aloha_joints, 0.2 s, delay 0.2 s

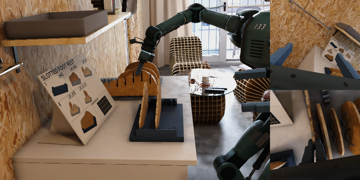R joints 113 56 -122 99 -100 62 56, 552 -334 141, 40 -9 -91, -20 -98 1, 6. L joints -9 32 69 119 -86 74 -12, 354 508 298, 97 -23 -7, -19 -92 35, 110. Torso joints 311. Base. Camera 646 1229 546, -4 -95 -30, -100 6 -5
[-0.162, 0.566, 1.205, 2.083, -1.502, 1.289, -0.202, 1.00, 1.976, 0.983, -2.132, 1.721, -1.739, 1.074, 0.983, 0.05, 0.311, 0.000, 0.000, 0.000]

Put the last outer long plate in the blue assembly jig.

[-0.162, 0.564, 1.205, 2.082, -1.502, 1.289, -0.204, 1.00, 2.046, 0.985, -2.120, 1.721, -1.685, 1.132, 0.949, 0.00, 0.311, 0.000, 0.000, 0.000]
